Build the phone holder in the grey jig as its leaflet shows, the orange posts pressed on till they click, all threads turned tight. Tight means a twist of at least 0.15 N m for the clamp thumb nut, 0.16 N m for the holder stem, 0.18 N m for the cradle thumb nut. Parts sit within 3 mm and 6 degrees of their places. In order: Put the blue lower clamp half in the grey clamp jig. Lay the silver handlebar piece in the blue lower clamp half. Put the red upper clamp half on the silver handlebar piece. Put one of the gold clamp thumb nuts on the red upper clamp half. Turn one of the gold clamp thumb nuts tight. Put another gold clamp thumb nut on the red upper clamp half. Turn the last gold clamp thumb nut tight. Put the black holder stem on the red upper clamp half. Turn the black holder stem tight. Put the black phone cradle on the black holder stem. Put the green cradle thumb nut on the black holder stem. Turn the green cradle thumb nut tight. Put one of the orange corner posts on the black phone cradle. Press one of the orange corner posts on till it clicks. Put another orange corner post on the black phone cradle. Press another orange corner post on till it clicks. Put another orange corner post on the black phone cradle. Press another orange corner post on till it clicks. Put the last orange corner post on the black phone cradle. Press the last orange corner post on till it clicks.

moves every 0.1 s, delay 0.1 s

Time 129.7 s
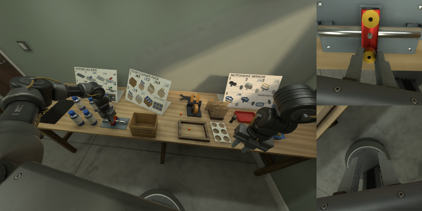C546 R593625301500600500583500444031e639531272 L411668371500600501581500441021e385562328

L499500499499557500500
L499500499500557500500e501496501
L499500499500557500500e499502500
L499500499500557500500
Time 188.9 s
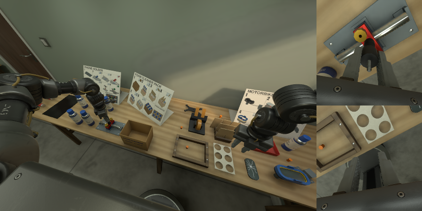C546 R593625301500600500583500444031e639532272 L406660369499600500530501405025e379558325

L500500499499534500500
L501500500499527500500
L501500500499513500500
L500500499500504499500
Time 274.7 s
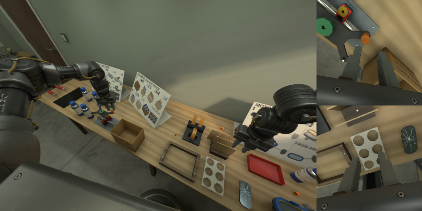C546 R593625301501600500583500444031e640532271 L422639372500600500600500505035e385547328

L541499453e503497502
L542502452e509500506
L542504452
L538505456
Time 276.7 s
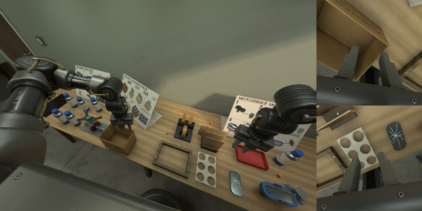C546 R593625301501600500583500444031e641532268 L452642337500600500600500505035e400549338

B505500431
R500500499 L501499500 B505500426
R501500499 B505500422
B505500420
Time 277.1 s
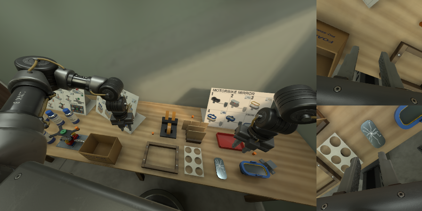C546 R593625301501600500583500444031e642532267 L453642337500600500600500505035e401549338

B506500419
B506500419
B505500418
B505500420
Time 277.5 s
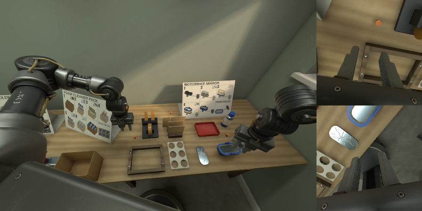C546 R593625301500600500583500444031e642532267 L453642337500600500600500505035e401549339

L500500499 B505500423
B505500428
B505500432
B504500440
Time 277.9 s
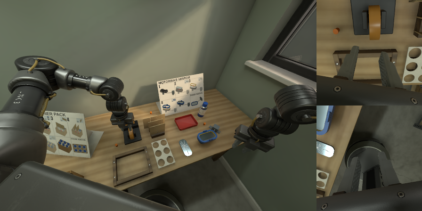C546 R593625301500600500583500444031e641532268 L452642337500600500600500505035e400549338

B503500446
B503500454
L499499499 B503500463
R499500500 B502500472
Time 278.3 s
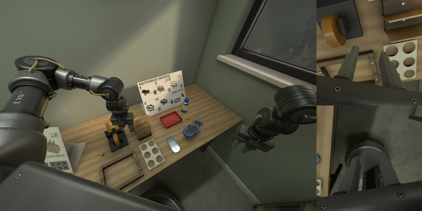C546 R593625301500600500583500444031e640532270 L452642337500600500600500505035e398549337

R498500501 L498500500 B501500481
B501500490
hold
hold
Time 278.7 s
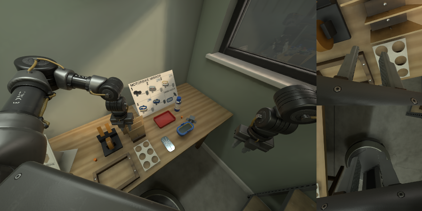C546 R593625301500600500583500444031e640532271 L452642337500600500600500505035e397549335

hold
R500500500 L500500500
hold
hold
L498498505
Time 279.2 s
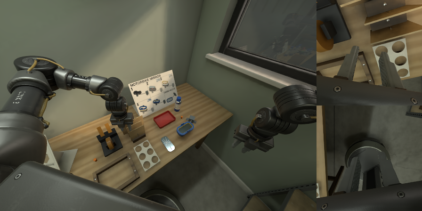C546 R593625301500600500583500444031e640532271 L452642337500600500600500505035e397549335

L496497512
L494498523
L491500532500501500500
L489504541
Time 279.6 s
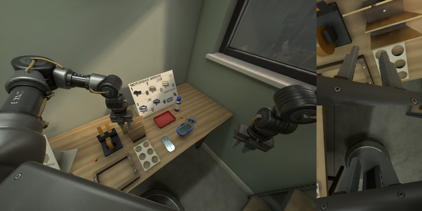C546 R593625301500600500583500444031e640532272 L450641344500600500600500505035e395548335

L487509547500501500500
L486516549
L486524549501501500500e514510507
L486533550501501500500
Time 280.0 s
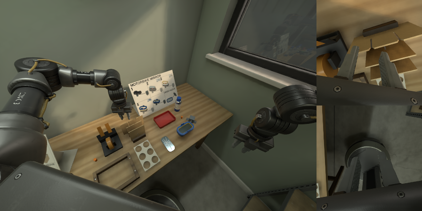C546 R593625301501600500583500444031e640532271 L445646364500600499600500504035e399552336

L486539549501501500500
L487543545
L489542538501501501500
L492538526
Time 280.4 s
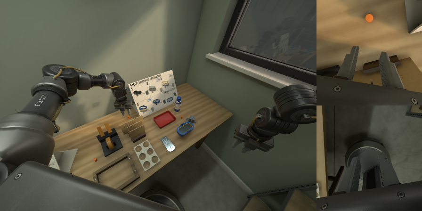C546 R593625301501600500583500444031e640532271 L439663384500600499600500503035e412564341

L496531515501501500500
L499518507
L500506502
hold
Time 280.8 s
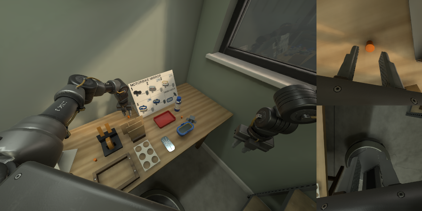C546 R593625301501600500583500444031e640532271 L437673390500600500600500501035e419571341

hold
L500508501
L500515502
L500516502
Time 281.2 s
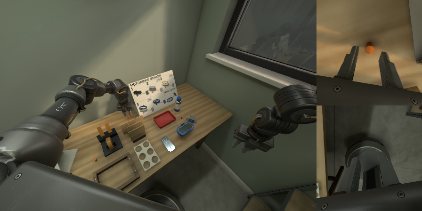C546 R593625301501600500583500444031e640532272 L437676391500600500600500501035e421574341

L500511501
L500506500
L500502500
hold
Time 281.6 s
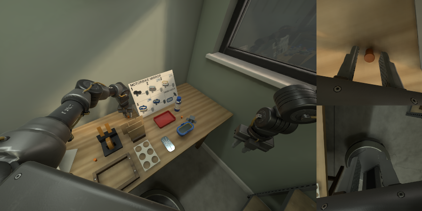C546 R593625301501600500583500444031e640532271 L437680391500600500600500501035e423576341

hold
L500500500500500501465
hold
hold
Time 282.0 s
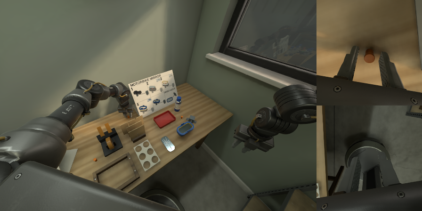C546 R593625301500600500583500444031e640532271 L437680391499600500600501501033e423576341

hold
hold
hold
L500498499
L499490497
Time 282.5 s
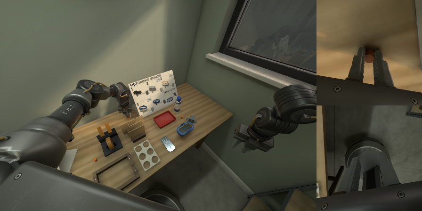C546 R593625301501600500583500444031e640532271 L437680391499600500600501501015e423576341

L496480495
L492470490
L489463484500500499500
L487456481
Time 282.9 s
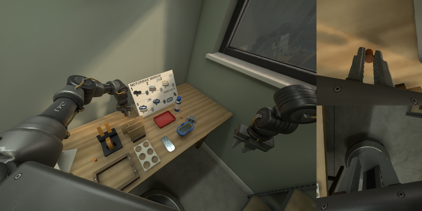C546 R593625301500600500583500444031e639532271 L434670388499600500600501501015e410566340

L485451479e462462490
L484446477
L484445477
L484444477
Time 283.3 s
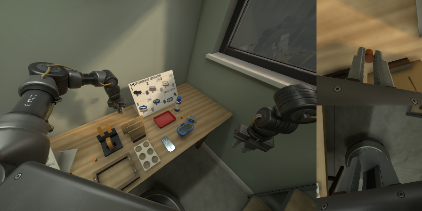C546 R593625301500600500583500444031e640532271 L428648379500600501600500501015e393550334

L484443478
L484445478e478463480
L485449478e482460479
L486453480e484465479
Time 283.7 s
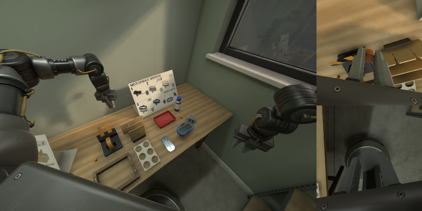C546 R593625301501600500583500444031e640532271 L421625369500600501600500501015e382535324

L488459482e487475482
L491467487e493478486
L494476493e498480490
L498487497
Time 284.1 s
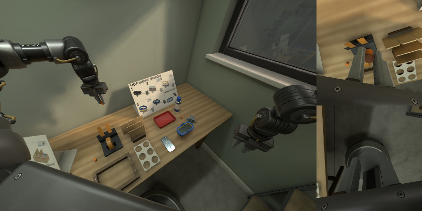C546 R593625301500600500583500444031e640532272 L417608363500600501600500501015e378525317

hold
hold
hold
hold
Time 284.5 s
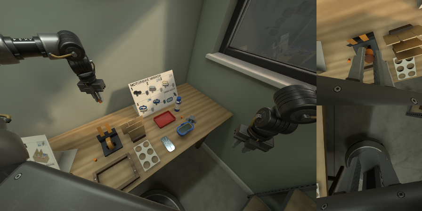C546 R593625301500600500583500444031e639532271 L416606362500600500600500501015e378524317

B500500504
B500500513
B500500523
L498500500 B500500533
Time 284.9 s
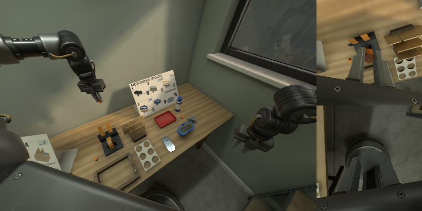C546 R593625301500600500583500444031e639532273 L416606362500600500600500501015e377524316

R498499501 L497500500 B500500541
B500500549
L499500499 B500500557
L499500499 B500500562
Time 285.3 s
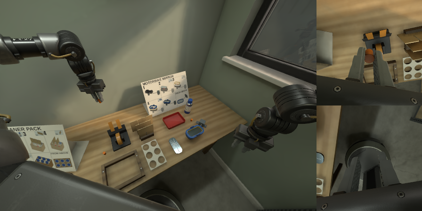C546 R593625301500600500583500444031e638532275 L416606362500600500600500501015e375524314

R499500500 B500500567
B500500573
B500500578
B500500579
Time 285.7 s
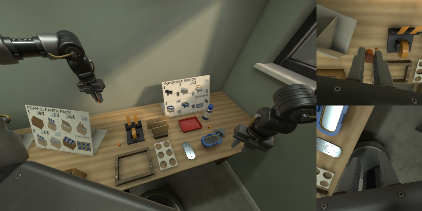C546 R592625301500600500583500444031e637532276 L416606362500600500600500501015e374524313

L499500499 B500500581
B500500581
L500499499 B500500581
B500500578
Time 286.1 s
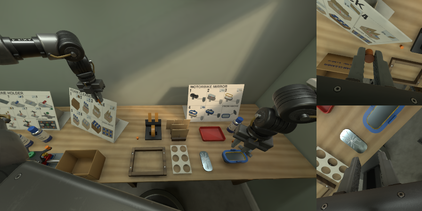C546 R593625301501600500583500444031e638532276 L416606362500600500600500501015e375524313

B500500576
B500500573
B500500566
B500500561
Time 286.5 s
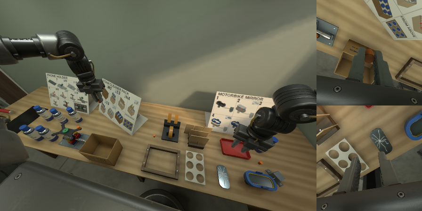C546 R593625301501600500583499444031e638532275 L416606362500600500600500501015e375524313

B500500555
R501500499 L502499500 B500500547
B500500539
B500500529
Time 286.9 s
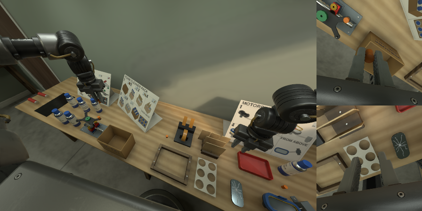C546 R593625301501600500583499444031e639532274 L416606362500600500600500501015e377524315

L501500500 B500500520
R502500499 B500500510
L502499500
L502499500
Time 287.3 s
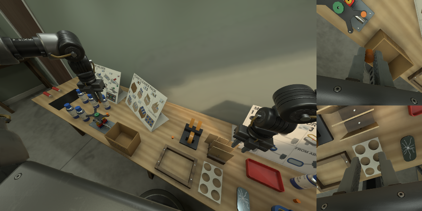C546 R593625301501600500583499444031e640532271 L416606362500600500600500501015e378524317

hold
hold
hold
L495506503500499500500
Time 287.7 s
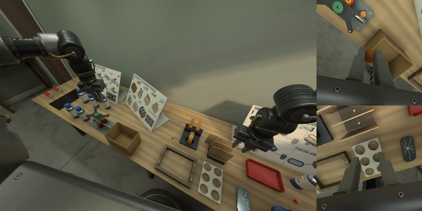C546 R593625301500600500583500444031e640532271 L416606362500600500600500501015e378524317

L490512507500498500500
L481518514500496500500
L472523521500495500500
L464527526500493500500
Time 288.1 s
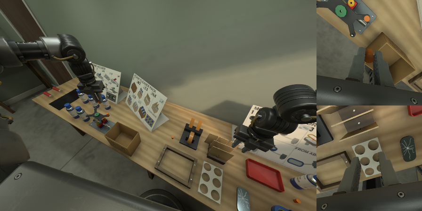C546 R593625301500600500583500444031e639532272 L410612367500600500600500506015e377528319

L459530529501492500500
L458531531501492500500
L458532530501492500500
L462531527501493501500
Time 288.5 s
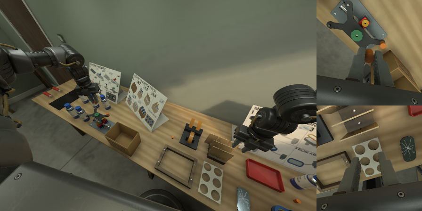C546 R593625301501600500583500444031e640532271 L393625379501600499599499517015e381537324

L468529524501494501500e516531517
L477527517501496501500e515530514
L486526510501497500500e510525509
L494520505501499500500e506519505
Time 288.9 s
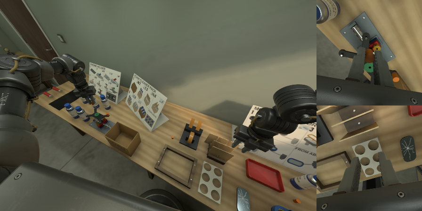C546 R593625301501600500583500444031e640532271 L381638388500600499597500525015e387549330

L499515501e503513502
L500507499e500507500
L500502499e499503499
hold
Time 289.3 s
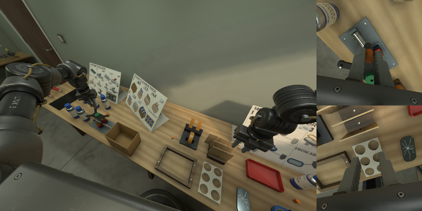C546 R593626301501600500583500444031e640532272 L380644389500600500597500525015e388554330

hold
hold
hold
L501504499498500500500
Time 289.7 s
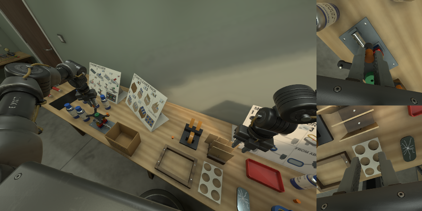C546 R593625301501600500583500444031e640532271 L380643389500600500597500525015e388553330

L501508498
L500508499498500500500
L500505499
hold
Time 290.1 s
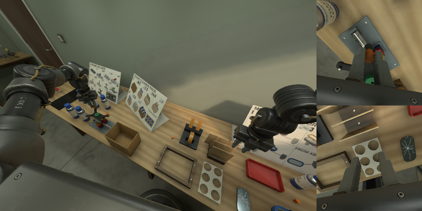C546 R593625301501600500583500444031e640532271 L380646388500600497597500525015e391555332

hold
hold
hold
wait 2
L499500500
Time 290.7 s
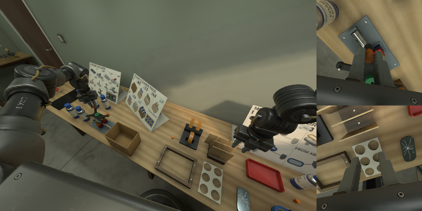C546 R593625301500600500583500444031e640532271 L380646388500600497597500525015e390555332

hold
hold
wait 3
L500501499501500500500
L500502499
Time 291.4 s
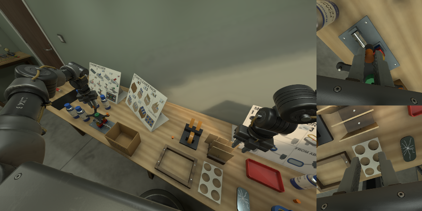C546 R593625301500600500583500444031e640532271 L380646388500600498597500525015e390555332

L500502500
L500503500
hold
hold
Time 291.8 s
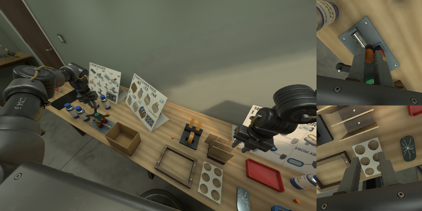C546 R593625301500600500583500444031e640532271 L380647388500600498597500525015e390556332

hold
L500501500
L500503500500500500513
hold
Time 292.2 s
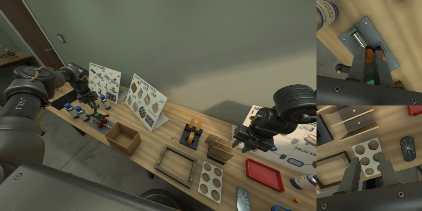C546 R593625301501600500583500444031e640532272 L380648388500600498597500525015e390557332

hold
hold
L500498500
L500493500
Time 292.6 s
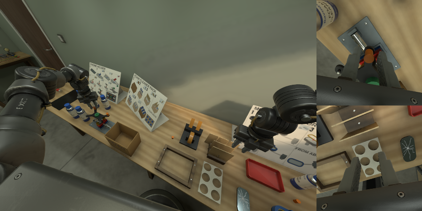C546 R593625301501600500583500444031e640532271 L380648388500600498597500525028e390557332

L500488500
L500489499501500500500
L501493498502500500500
hold
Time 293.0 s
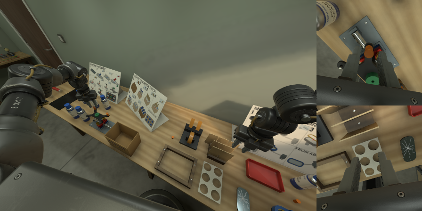C546 R593625301500600500583500444031e639532271 L380644388500600500597500525028e387553330

hold
hold
L500500501500500500472
hold
